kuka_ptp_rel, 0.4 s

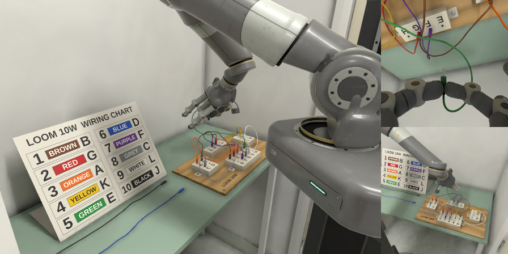R joints 37 60 -66 123 -47 -65 12, 99 -580 187, 18 -52 -84, 97 25 6, 1, tips 0 -14 158, 30 94 176, 0 10 161, -30 94 177. Torso joints 849. Base. Camera 464 377 562, -27 -88 -38, -96 29 1

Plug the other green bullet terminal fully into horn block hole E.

PTP_REL {A1 -6.03, A2 6.49, A3 5.10, A4 4.39, A5 21.38, A6 9.00, A7 -2.21}
GRIP(0.0)
